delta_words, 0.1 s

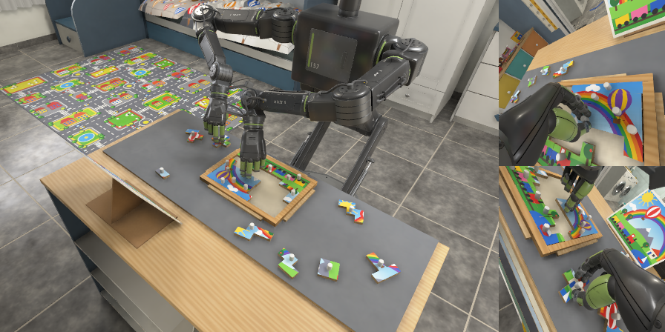R -83 698 978, 0 100 0, -13 0 -99, 19, tips 15 30 125, 24 63 125, 6 64 126, -10 40 66, -22 39 60. L 9 692 783, 0 100 1, 3 -1 100, 5, tips 15 -35 124, 24 -53 126, 7 -56 125, -10 -41 64, -22 -39 58. Base. Camera 732, 2 65 76, 100 -3 0

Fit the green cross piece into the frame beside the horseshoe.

R right 0 close 11t500506500i500495500m500494500r500500500l500500500 L right 0 close 3t500499500i500501500m500501500r500500500l500500500 B500500500
